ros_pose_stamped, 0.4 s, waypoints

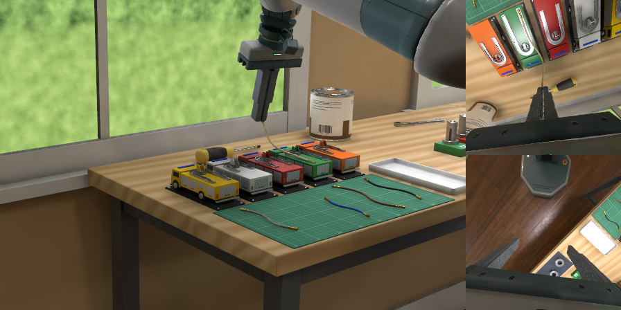R 599 66 1065, 0 0 -100, 0 100 0, 128. L 596 728 930, 20 21 -96, -71 71 1, 4. Camera -990 296 1279, 92 28 -26, 30 -95 2
right_pose: {position: {x: 0.5988, y: 0.0662, z: 1.0650}, orientation: {x: 0.000, y: -1.000, z: 0.001, w: 0.001}}
right_gripper: {position: 0.1280}
left_pose: {position: {x: 0.5961, y: 0.7278, z: 0.9300}, orientation: {x: -0.380, y: 0.914, z: 0.058, w: 0.133}}
left_gripper: {position: 0.0037}

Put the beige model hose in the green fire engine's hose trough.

right_pose: {position: {x: 0.5989, y: 0.0663, z: 1.0648}, orientation: {x: 0.000, y: -1.000, z: 0.000, w: 0.000}}
left_pose: {position: {x: 0.6266, y: 0.6839, z: 0.9251}, orientation: {x: -0.140, y: 0.976, z: 0.024, w: 0.165}}
left_gripper: {position: 0.0000}
